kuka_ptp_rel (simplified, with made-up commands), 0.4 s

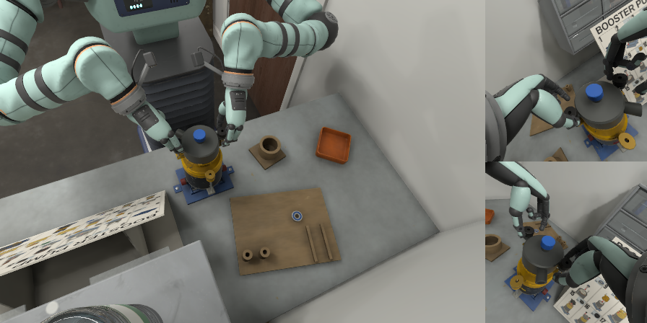R joints 61 50 -39 124 83 -98 100, 475 -72 239, -5 32 -95, 98 17 0, 20, tips 13 20 104, 11 68 106, 5 37 60. L joints 69 42 -46 116 79 -102 110, 502 28 240, -2 -32 -95, -100 7 0, 24, tips 8 -11 105, 13 -59 105, 6 -37 61. Torso joints 229. Base. Camera 803 -100 760, -38 25 -89, 40 91 8

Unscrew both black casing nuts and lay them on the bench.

R: PTP_REL {A1 -0.09, A2 1.06, A3 1.29, A4 -4.91, A5 -0.35, A6 1.83, A7 -3.04}
R: GRIP(14.5)
R: SET_index({index_x 0.2, index_y -0.6, index_z 0.3})
L: PTP_REL {A1 -3.88, A2 5.23, A3 3.23, A4 7.06, A5 3.23, A6 0.08, A7 -1.99}
L: GRIP(15.0)
L: SET_thumb({thumb_x 0.5, thumb_y -1.2, thumb_z -0.9})
SET_base({forward -0.2, left -0.2, turn_left -0.04})
